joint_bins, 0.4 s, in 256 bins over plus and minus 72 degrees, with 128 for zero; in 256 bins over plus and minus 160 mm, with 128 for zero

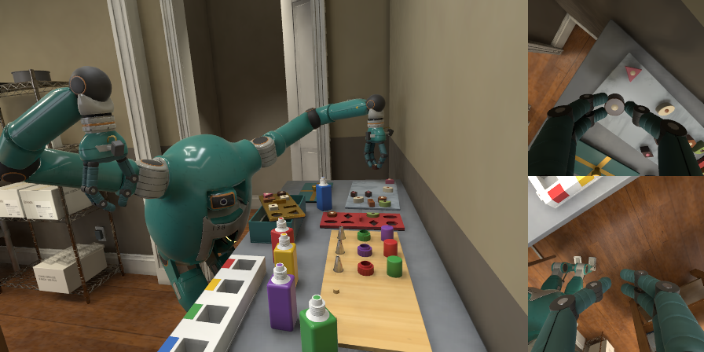R joints 105 117 -41 113 -56 115 -61, 332 -410 196, 0 0 -100, 11 -99 0, 12, tips 0 -15 145, 12 14 146, -12 14 147. L joints 107 117 -72 93 -73 97 -20, 401 555 89, 1 0 -100, 92 -40 1, 22, tips 0 20 145, 12 -19 146, -12 -19 147. Torso joints 376. Base. Camera 1017 -602 378, -72 65 -23, 68 73 -9

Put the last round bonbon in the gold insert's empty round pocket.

128 128 128 128 128 128 128 23 128 128 128 128 128 128 128 128 128 134 119 147 142 134 144 169 15 128 128 128 128 128 128 128 128 128 128 128 128 128
